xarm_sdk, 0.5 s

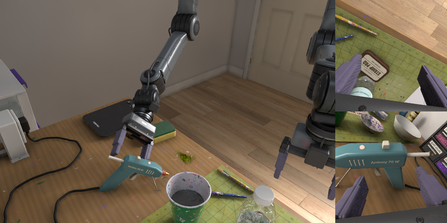R 630 -106 823, 87 33 -37, 49 -55 67, 81. L 543 306 900, 0 0 -100, 0 100 0, 94. Base. Camera 1018 266 1313, -71 -45 -54, -54 84 0
right.set_servo_cartesian([629.5, -106.4, 822.5, 118.9, -40.1, 91.2])
right.set_gripper_position(732)
left.set_servo_cartesian([543.3, 305.8, 899.9, 180.0, 0.0, -180.0])
left.set_gripper_position(850)
base.move(0.0, 0.0, 0.0)

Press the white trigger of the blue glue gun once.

right.set_servo_cartesian([657.3, -94.1, 810.7, 118.9, -40.1, 91.2])
left.set_servo_cartesian([543.7, 305.9, 900.1, 180.0, 0.0, -180.0])
base.move(-0.1, 0.0, 0.0)
